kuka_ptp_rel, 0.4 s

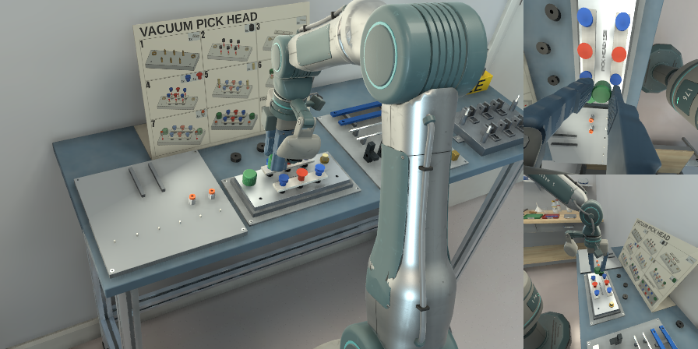R joints 14 19 108 1 53 -90, 509 -117 94, -1 1 -100, -97 25 1, 29. Torso joints 104. Camera -151 403 824, 60 -44 -67, -51 -86 11

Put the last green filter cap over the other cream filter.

PTP_REL {A1 9.07, A2 4.58, A3 -7.27, A4 0.01, A5 2.35, A6 -26.29}
GRIP(22.9)
